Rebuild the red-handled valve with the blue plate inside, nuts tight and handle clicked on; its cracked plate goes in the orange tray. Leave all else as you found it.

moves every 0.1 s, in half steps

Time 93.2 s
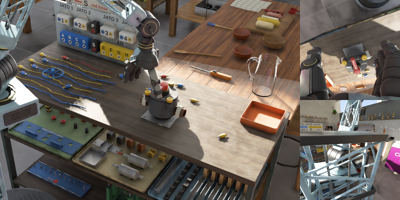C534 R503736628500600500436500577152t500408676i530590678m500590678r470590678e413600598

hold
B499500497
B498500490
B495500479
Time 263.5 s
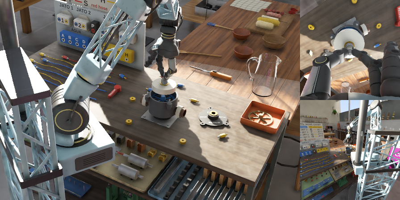C534 R525739661498600503447496584006t500484676i530604673m500513678r470595676e503606566

R499506499501500501500
R499516499503500503500
R500530500
R500538500
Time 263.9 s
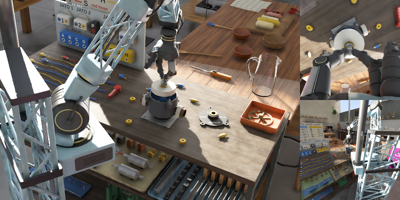C534 R524743661497600504447495584006t500484676i530604673m500513678r470595676e505607566

R500542500
R501540499
R499532499
R499526499
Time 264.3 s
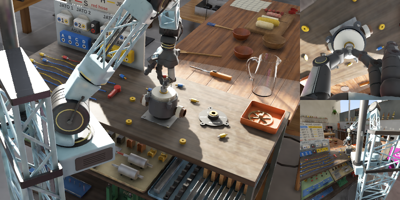C534 R524751661496600504447495584006t500484676i530604673m500513678r470595676e509610569

hold
R500504500
R500498500
hold
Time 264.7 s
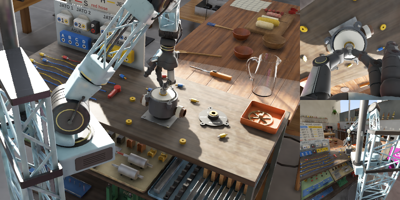C534 R524753661497600504447494584006t500484676i530604673m500513678r470595676e510611570

hold
R501506499t500506498i500502499m500490496
R503512500t500501500i500501500m500499500
Rt500499500m500501500
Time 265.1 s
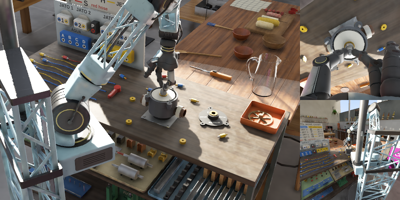C534 R525754661497600504447495585008t500483676i530604673m500514679r470595676e511611570

hold
R500498500t500499499i500499501m500500499
Rt500499499i500498502m500501499
Rt500495500i500501499m500505500r500504498
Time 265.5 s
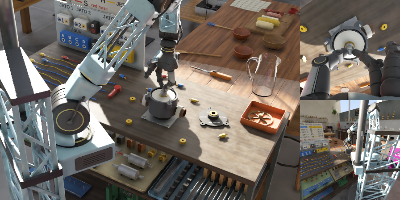C534 R525754661497600504447495584011t500482675i530603673m500516678r470595676e511611571

Rt500491500i500511492m500509500r500516491
Rt500489500i500517488m500510500r500520489
Rt500493500r500517490
Ri500511492r500512491
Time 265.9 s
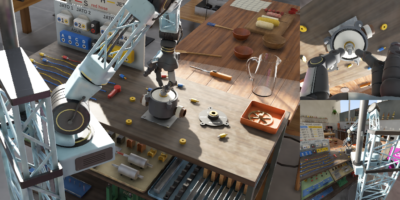C534 R525754661497600504447494584030t500472676i530614666m500525678r470613666e511611570

Ri500505496r500510492
R500494500i500505495r500508493
R500486500i500505495r500505496
R501472499i500505496r500503498
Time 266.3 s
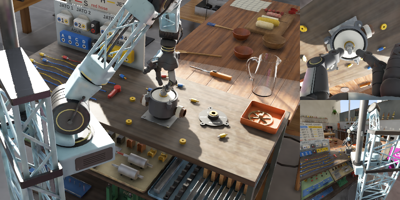C534 R525753661497600504447494584032t500472676i530619662m500527678r470623658e510611570

R504460499
R514460497500498500500
R528472497500494500500i500505496
R531486497499494501500
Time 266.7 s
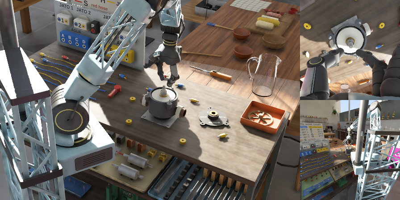C534 R527746661497600505445494583032t500472676i530622659m500527678r470625657e508609567

hold
hold
hold
hold
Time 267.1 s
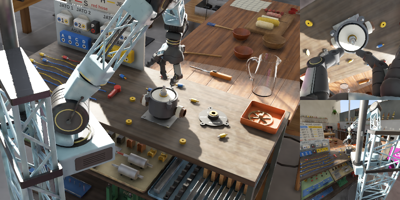C534 R530745661496600504444495583032t500472676i530625657m500527678r470625657e509610566

Rt500499500
Rt500491504i500495504m500509503r500495504
Rt500470507i500485512m500526505r500485512
Rt500450504i500474517m500548503r500474517
Rt500446497i500471517m500549498r500473516
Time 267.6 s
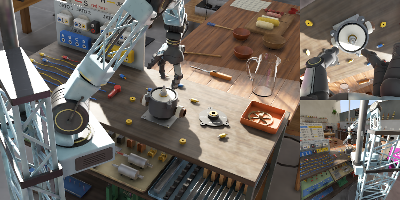C534 R530745661496600504444495583080t500448682i530612667m500551684r470612667e509610566

Rt500461494m500535496r500479511
Rt500478494i500489505m500521495r500489505
Rt500490496
Rt500495498
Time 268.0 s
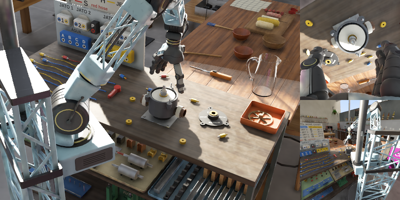C534 R530745661496600504444495583152t500410677i530591678m500588679r470591678e509610566

R503500500t500499499i500498500m500500499r500498500
R516498499500498500500t500503499i500494500m500495500r500494500
R533498496500494500500t500508500i500492500m500492500r500491500
R554500495501486499500t500510500i500490500m500490500r500490500
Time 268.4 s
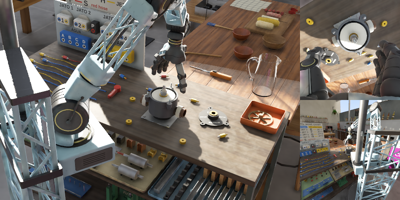C534 R533745661496600504443495582148t500413676i530585678m500584678r470585678e511611566

R571506495500476497500t500510500i500490500m500490500r500490500e547532485
R591516495500464497500t500509500i500489500m500489500r500490500e562548484
R605524493500452497500t500507500i500489500m500489500r500490500e572558485
R610530493499444496500t500506500i500489500m500489500r500489500e574566487
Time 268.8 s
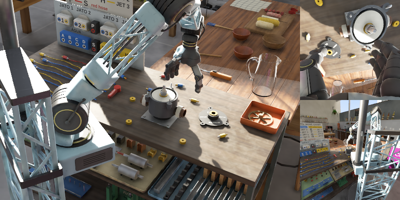C534 R550748660497600503425495566124t500424677i530572678m500571678r470572678e522619563

R610534493499440496500t500506500i500489500m500489500r500489500
R608546493499438496500t500507499i500489500m500489500r500489500
R605554493499438496500t500508499i500489500m500489500r500489500
R593564492497444494500t500509499i500489500m500489500r500489500
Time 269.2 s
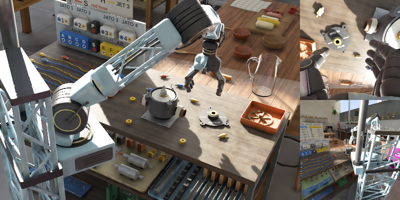C534 R572756659497600501404497528103t500431676i530558678m500558678r470559678e537635561

R579572495499450496500t500509500i500488500m500489500r500489500
R554572498499462496500t500510500i500489500m500489500r500489500
R534566498500474497500t500510500i500495500m500495500r500495500
R514552500501486496500t500511500i500496500m500496500r500495500e520534503
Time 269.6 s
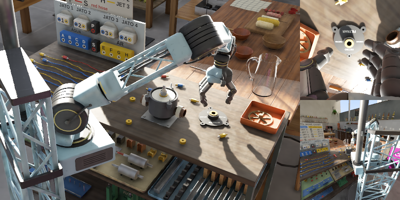C534 R585770658499600500400499500081t500441676i530546678m500546678r470547678e547649562

R504538501t500510500
R500520500t500504500i500499500m500499500r500499500
Rt500502500i500497500m500497500r500497500
Rt500501500i500499500m500499500r500499500
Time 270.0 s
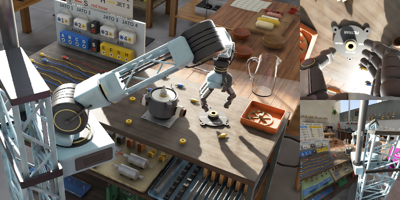C534 R585776658500600500400500497073t500449676i530545678m500545678r470545678e548652563

Rt500505500
Rt500504500i500499500m500499500r500498500
R500508500t500501500i500501500m500501500r500500499
R499522501t500502500
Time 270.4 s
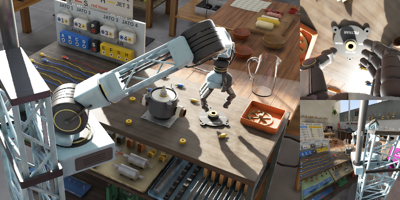C534 R585776658500600500400500497068t500452676i530544678m500544678r470543678e548652563

R499538501r500501500
R499550501
R500550500t500503500i500496500m500496500r500497501
R500540500t500506500i500492500m500492500r500493500
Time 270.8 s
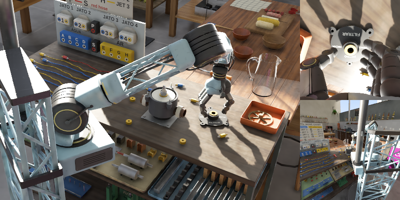C534 R585785659500600500400500497067t500453676i530544678m500544678r470544678e550656565

R500524500t500509500i500489500m500489500r500489500
Rt500511500i500489500m500489500r500489500
Rt500506500i500495500m500499500r500495500
Rt500506500i500496500r500496500
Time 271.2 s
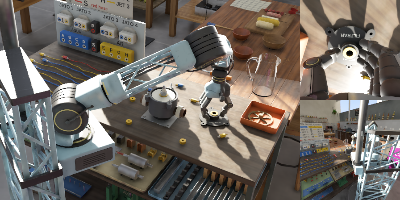C534 R585788659500600500400500498049t500462676i530532678m500534679r470532678e551658566

Rt500506498i500498499m500495498r500498499
Rt500516495i500492498m500488497r500492498
Rt500525491i500487496m500483496r500487496
Rt500525492m500482496
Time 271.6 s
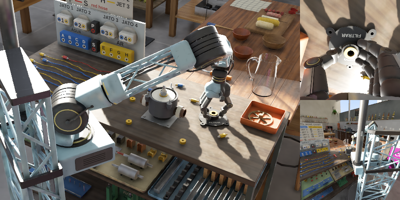C534 R585788659500600500400500498046t500467675i530525676m500537678r470525676e551658566

Rt500522493i500492498m500479495r500492498
R499498499i500493499m500476495
R499486499t500521493i500492498m500474494r500497500
R499468499r500498500e494486494
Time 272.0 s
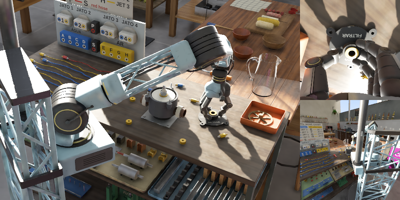C534 R585787658500600500400500498045t500470674i530524676m500538679r470519675e551657565

R496444501499502499500t500519494i500493498m500475494r500499500e487472490
R487426501500504500500t500517495m500476494r500501500
R469410503500512500500t500516495i500494498
R448400504501518501500t500515496i500495499m500477495
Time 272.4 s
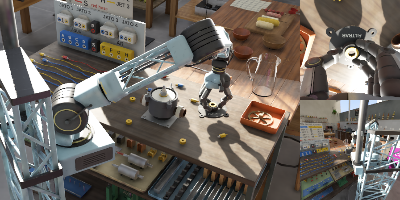C534 R582774659500600501400500501045t500469675i530523676m500538679r470519675e547649563

R426400505500524503500m500478495
R414406506500528503500t500515496e444420491
R404414507500530503500t500514496i500496499m500479495r500501501e439422492
R397420509500532503500e436424495
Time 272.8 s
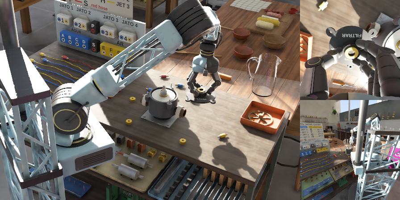C534 R566755659500600501402499520046t500469675i530523677m500537679r470519675e535632561

R391428509500532503500t500513496
R388436509501532504500t500513497i500497499m500480496r500501500
R384448507500528506500t500512497
R385460509500526506500i500498499m500481496r500501500
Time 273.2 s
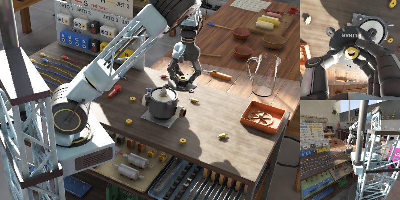C534 R543742661499600502409498541046t500468675i530523677m500537679r470520676e520617560

R398486507500520503500t500512497r500501500
R419508506500514503500
R450524504t500511497m500482496r500501500
R477528503500502503500
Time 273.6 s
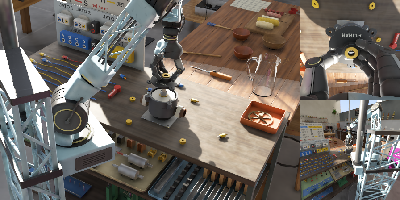C534 R527742662498600502413497550046t500468675i530523676m500537679r470521676e512611563

R494522500
Rt500514496i500496499m500480495r500498500
hold
hold
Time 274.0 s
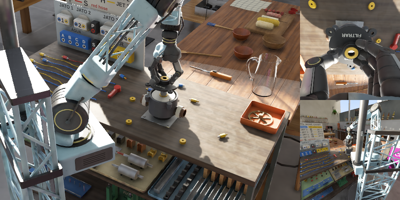C534 R526745662497600502414497550046t500468675i530523676m500537679r470520676e513612564

hold
R500506497501500499500t500512497i500497499r500501500
R500512497503502497500
R499522499i500498500m500481496
R500528500t500511498
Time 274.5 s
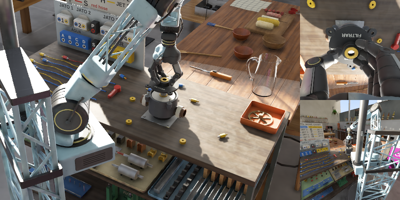C534 R526747661498600503414497551046t500468675i530523676m500537679r470521676e513612565

R500532500
R501530499i500498499m500482496
R499524499e514514506
R500518500t500510498i500499500m500485497r500501501
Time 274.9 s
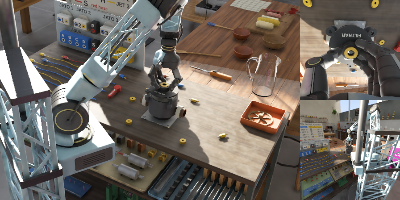C534 R526754661498600503414497551046t500467676i530522676m500536679r470521676e516615567

R500508500i500501500m500486497r500502501
Rt500509498
Rt500508498
Rt500507498m500487497r500501500
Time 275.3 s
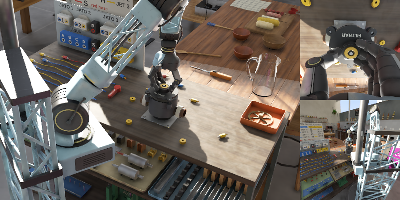C534 R526755662498600503414497551046t500467676i530524677m500536679r470523677e517615567

hold
R500502500m500485497r500501500
R500506500t500509498
R500512500t500510498i500499500r500499500
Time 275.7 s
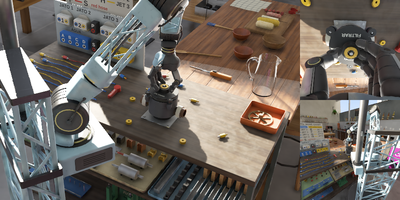C534 R526756662498600503414497551046t500466676i530524677m500536679r470523677e517616568

R500512500t500511497m500484496
R500512500t500505499m500492499r500499500
R500512500t500499500i500501500m500499500r500501500
R499510499m500501500
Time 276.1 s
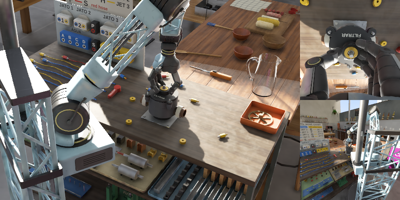C534 R526758662498600503414497551048t500466676i530523677m500537680r470523677e518617569

Rt500499500r500502500
Rt500499500i500502500m500501500r500502500
Rt500499500i500502500r500503500
Rt500495500i500506500m500505499r500506500
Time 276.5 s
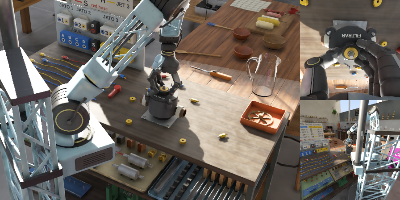C534 R526759661498600503414497551051t500464676i530526677m500538679r470526677e518617569

Rt500490500i500512501m500508499r500513501
Rt500486499i500516501m500509499r500516501
Rt500486499i500514501m500506499r500514501
Rt500493499m500501499
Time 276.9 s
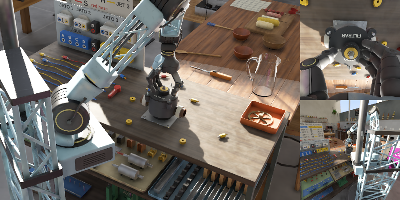C534 R526759661498600503414497551073t500451676i530541678m500547678r470541678e518617569

Rt500500499
R500488500t500503500m500497500
R500474500t500501500i500499500m500499500r500499500
R499452501500502500500t500503501i500496500m500496500r500496500
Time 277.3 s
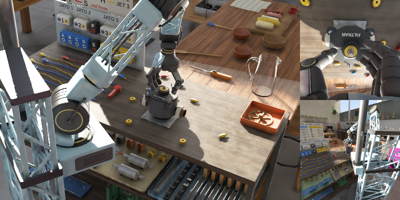C534 R526756661498600504414497551070t500452675i530543678m500545678r470543678e517616568

R497434503500506500500t500506500i500492500m500494500r500492500
R473432521500526500500t500510500i500490500m500491500r500489500
R442446543499552501500t500511500i500490500m500489500r500494500
R423480559496568501500t500511500i500495500m500490500r500495500
